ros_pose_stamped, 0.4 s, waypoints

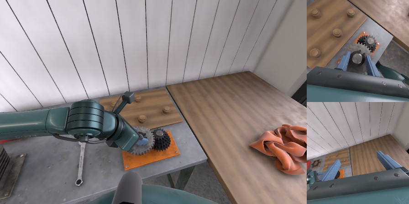R 329 -385 408, 83 9 -55, 8 -100 -4, 110. L 368 1 91, 31 -44 -84, -82 -57 0, 45. Base. Head -8 43. Camera 111 -12 476, 72 -10 -68, -14 -99 0
right_pose: {position: {x: 0.3291, y: -0.3846, z: 0.4082}, orientation: {x: -0.881, y: -0.023, z: -0.471, w: 0.037}}
right_gripper: {position: 0.1100}
left_pose: {position: {x: 0.3680, y: 0.0007, z: 0.0909}, orientation: {x: 0.850, y: -0.445, z: 0.251, w: 0.130}}
left_gripper: {position: 0.0448}
base: {forward: 0.0000, left: 0.0000, turn_left: 0.000}
head: {pan: -0.139, tilt: 0.751}

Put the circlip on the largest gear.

right_pose: {position: {x: 0.3290, y: -0.3846, z: 0.4080}, orientation: {x: -0.881, y: -0.024, z: -0.470, w: 0.037}}
left_pose: {position: {x: 0.3678, y: 0.0007, z: 0.0904}, orientation: {x: 0.851, y: -0.445, z: 0.248, w: 0.129}}
left_gripper: {position: 0.0598}
base: {forward: 0.0002, left: -0.0006, turn_left: -0.001}
